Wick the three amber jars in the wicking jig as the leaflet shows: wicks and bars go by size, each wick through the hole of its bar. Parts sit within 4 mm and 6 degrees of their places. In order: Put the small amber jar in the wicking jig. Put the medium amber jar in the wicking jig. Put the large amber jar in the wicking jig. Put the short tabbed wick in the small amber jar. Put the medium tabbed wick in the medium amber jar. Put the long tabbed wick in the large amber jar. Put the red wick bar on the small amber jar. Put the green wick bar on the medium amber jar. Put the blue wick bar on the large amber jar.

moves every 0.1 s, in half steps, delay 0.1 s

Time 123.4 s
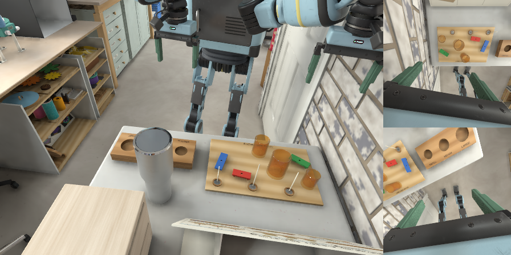C541 R490584426501600500407500536110e430527476 L587572375500600501407500536110e549547434

hold
B501499500
B503495500
B507490500
B511485500
B514480501
B517476501
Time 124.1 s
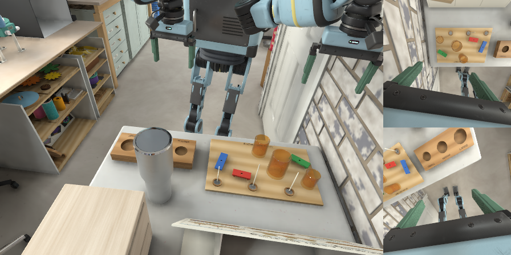C541 R486584425500600500407500536110e426527475 L583572374500600500407499536110e544547433

B519472501
B521469501
B523467501
B525465500
B525463500
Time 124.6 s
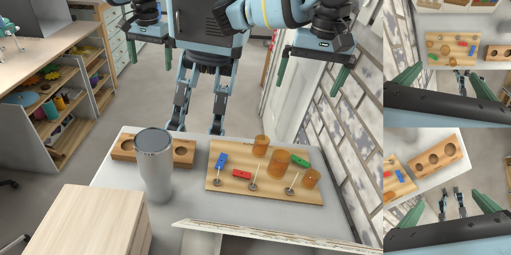C541 R465584420500600500407500536110e403527469 L563572369500600500406500535110e521547427

B525463501
B526464501
B525465501
B524466501
B522468501
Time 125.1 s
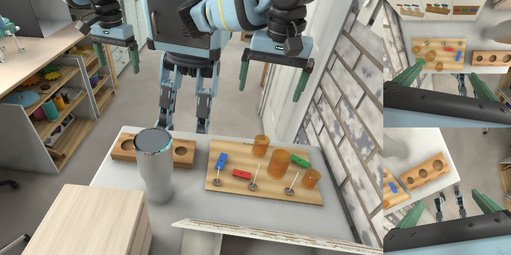C541 R444584414501600500407500536110e384527464 L542572363500600500406500535110e503547423

B520471501
B518474501
B515478500
B512483500
B509488500
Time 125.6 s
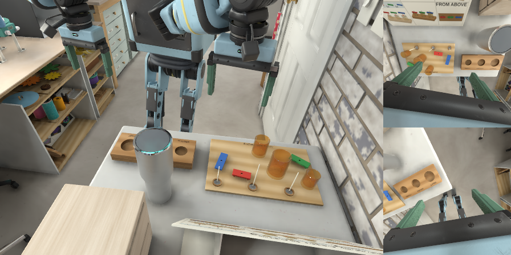C541 R426584409501600500407500536110e366527459 L524572359500600501406500535110e485547418

B505493501
hold
hold
hold
hold
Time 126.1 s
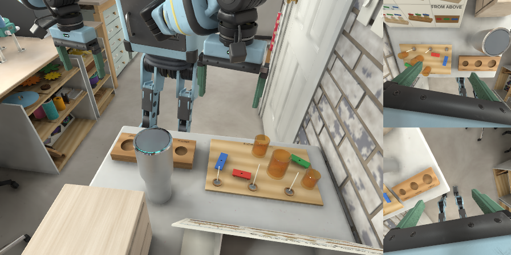C541 R423584408500600500406500535110e363527458 L521572358500600501406500535110e481547417

hold
hold
L502500498
L509500493496498500500
L516502486494496499500e513510493
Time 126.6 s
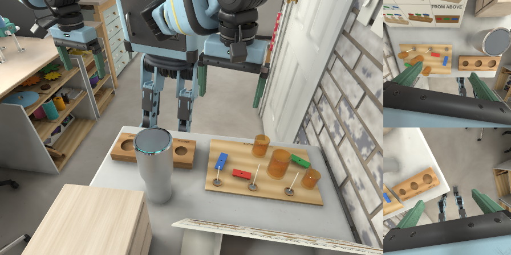C541 R422584408500600500406500535110e363527458 L521572358500600500406500535110e481547417

L522502480492496499500e523518490
L531504473488494497500e529522489
L538502468484492496500e533524489
L544504464484492496500e541528488
L548502461482494496500e550532487
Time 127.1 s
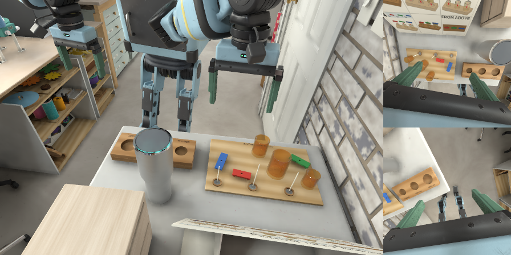C541 R422584408500600500406500535110e362527458 L527573352502600491405505530110e487551414

L553500457480494496500e556534488
L557502456478494496500e561538490
L557500456478494496500e569540493
L557498458479496494500e575540496
L556500460479498494500e580540500
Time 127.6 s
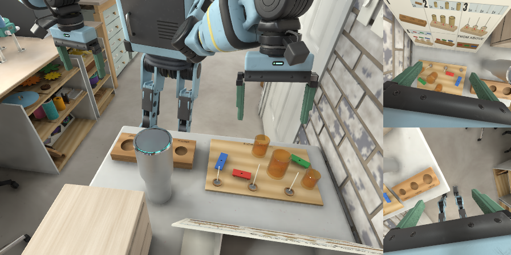C541 R422584408501600500406500535110e362527458 L542573340507596474403513522110e504560411

L554504463480500496500e586540505
L550508467482502496500e592536510
L543512472486504497500e595534514
L539516478488506497500e597528518
L533526487494506499500e598524524
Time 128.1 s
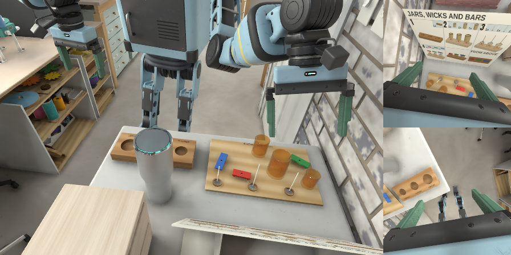C541 R422584408501600500406500535110e362527458 L556575331512590459404522520110e528570412

L531532495498508502500e600516528
L530540503502508502500e597510532
L527546513506506503500e595504534
L524552521510504505500e591496536
L525556529513504507500e587490537
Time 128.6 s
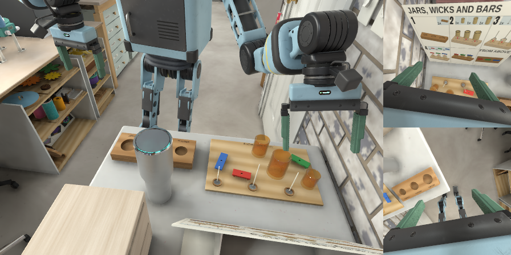C541 R422584408501600500406500535110e362527458 L565586331510591459406521525110e559573422

L528556537515502508500e583482537
L529558545519498508500e577478536
L531552549521496508500e569474533
L533550552521494506500e561472531
L533544552519492506500e555470528
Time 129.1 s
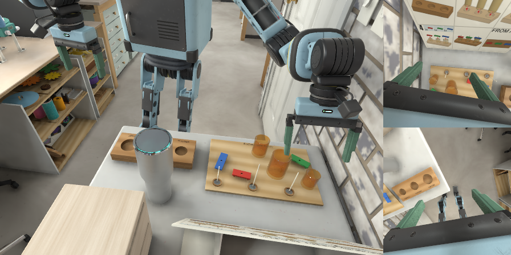C541 R422584408501600500406500535110e362527458 L572600341505596473405512527110e575569429

L531538551519490506500e548470525
L531534551519490506500e540470522
L529528547517490506500e534470520
L526522541516490504500e529472515
L523518535514492503500e523478512
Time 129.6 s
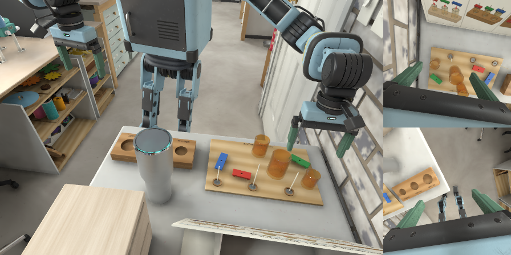C541 R422583408500600500406500535110e363527458 L581611356501600492402502519110e589559437

L517512528510492501500e517484510
L514506520506494501500e513486507
L509506513504496500500e508492505
hold
L500500502
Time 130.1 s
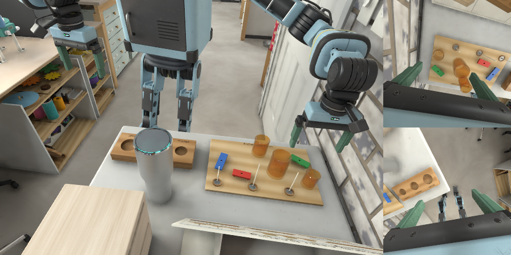C541 R422584408501600500406500535110e362527458 L585613362500600500401500513110e592556439

hold
L500500500
L500500500500500500460
R489496505 L502510498502500500460
R474492513 L508526497502500502460
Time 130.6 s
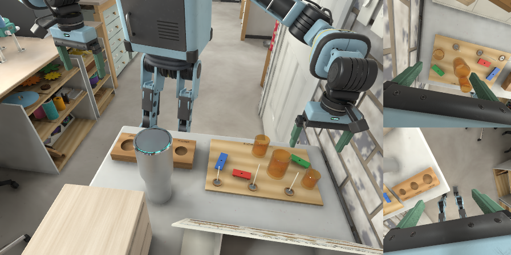C541 R422584408500600500406500535110e362527458 L585613362500600500401500513106e592556439

R456484522 L514544497500500502466
R436478532 L521560496
R426474537 L523566496500500498500
R424476536 L521560494
R434480531 L517548496
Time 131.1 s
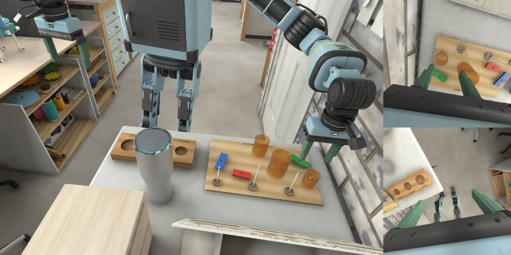C541 R407578416501600500406501535110e348525470 L590628361500600501401499513058e587562436

R449484525e468486541 L512536497
R470490515 L510522499
R489494507
hold
hold
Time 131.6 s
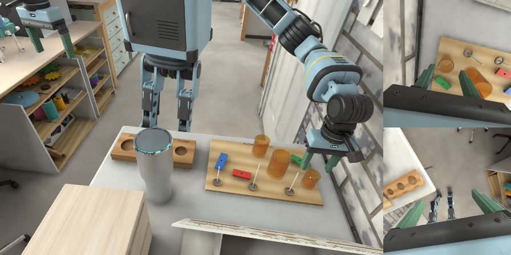C541 R398575421501600500406501535110e343523476 L592634360500600501401500513058e585564435

hold
L500500500
L500506500
L502522496
L504538496
L504546498
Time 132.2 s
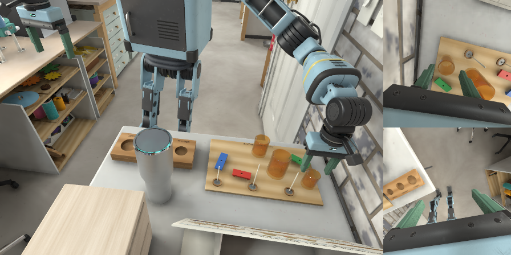C541 R398575421500600500406500535110e344523476 L593637360500600501401500513058e584565435

L502544498
L500532500
L500518500
L500508500
L500504500
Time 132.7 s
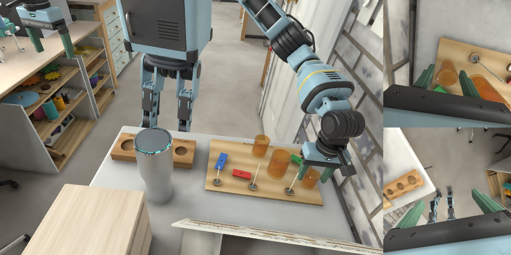C541 R398575420500600500406500535110e344523476 L593646360500600501401500513058e578568432

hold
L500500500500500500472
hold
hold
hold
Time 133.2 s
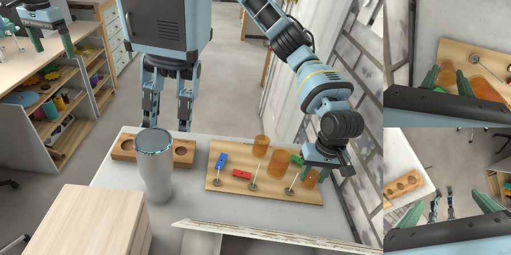C541 R398575420500600500406500535110e344523476 L593646360500600500401500513042e578568431

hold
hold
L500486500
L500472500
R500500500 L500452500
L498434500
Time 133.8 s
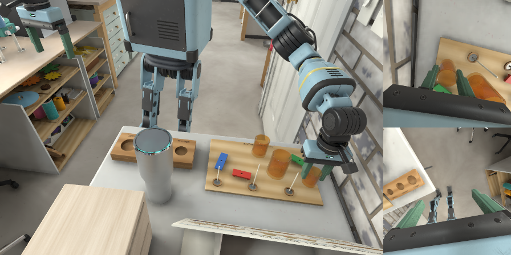C541 R398575420500600500406500535110e344523476 L593642360500600500401500513041e580567433

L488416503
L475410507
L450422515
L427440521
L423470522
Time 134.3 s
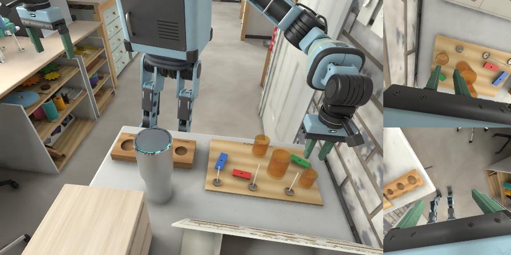C541 R398575420500600500406500535110e344523476 L585621362501600500401501513030e589560438

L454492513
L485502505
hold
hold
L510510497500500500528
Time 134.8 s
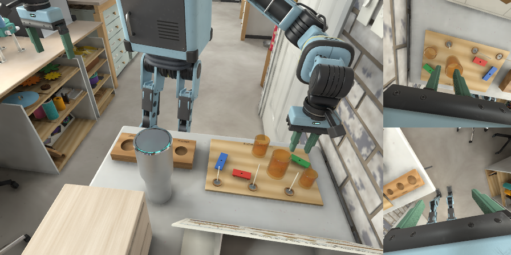C541 R398575420500600500406500535110e344523476 L577619364500600500401500513030e590560440

L523522494498500500500
L535540490
L545550489
L545550489
L539542488
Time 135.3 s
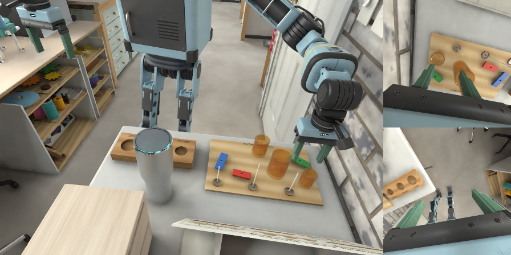C541 R398575420500600500406500535110e344523476 L586628362500600500401500513058e589562439

L529534493
L521524494
L512512497
hold
hold
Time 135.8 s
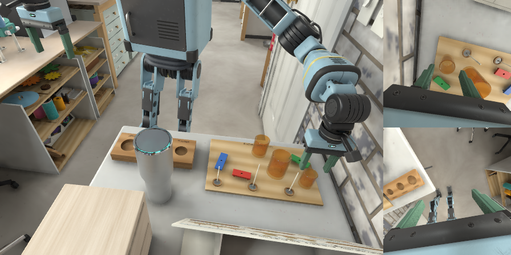C541 R398575420500600500406500535110e344523476 L591634360500600500401500513058e585564436

hold
hold
hold
L500502500
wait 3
L500520500
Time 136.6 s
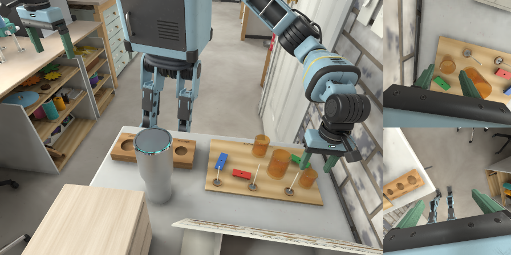C541 R398575420500600500406500535110e344523476 L591635360500600500401500513058e585565436

L498540498
L498548498
L498542498
R500500500 L500532500
L500520500
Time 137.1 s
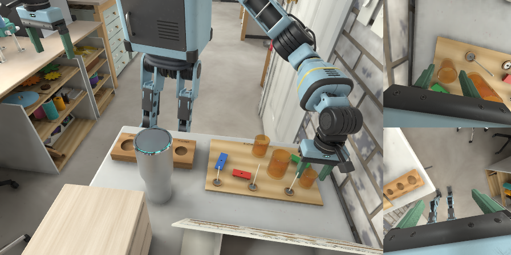C541 R398575420500600500406500535110e344523476 L591645360500600500401500513058e580568434

L500508500
hold
hold
L500500500500500500472
hold
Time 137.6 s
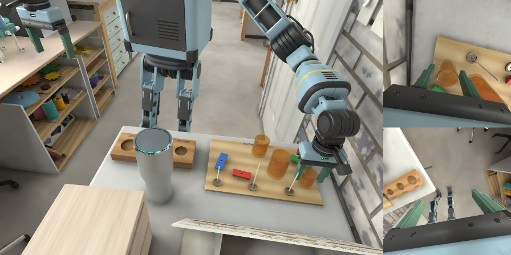C541 R398575420500600500406500535110e344523476 L591646360500600500401500513055e579569433

hold
hold
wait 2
L500488500
L500472500
L502450500
